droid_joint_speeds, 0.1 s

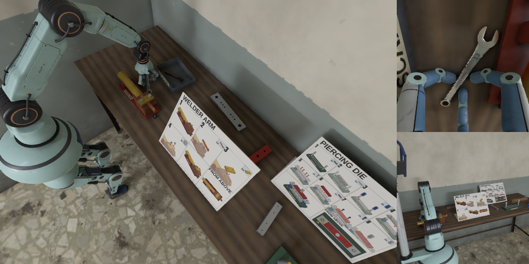R joints -8 37 94 0 42 -147, 506 75 3, -3 1 -100, -90 43 3, 30, tips 0 -23 132, 20 12 133, -20 12 132. Torso joints 262. Base. Camera 213 -737 930, 32 36 -88, 81 -59 6

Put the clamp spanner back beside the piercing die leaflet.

[0.00, 0.02, 0.00, 0.00, -0.02, 0.00, 0.79, 0.000, 0.000, 0.000, 0.000, 0.000, 0.000, 0.000, 0.000, 0.000, 0.000, 0.000, 0.000, 0.00]
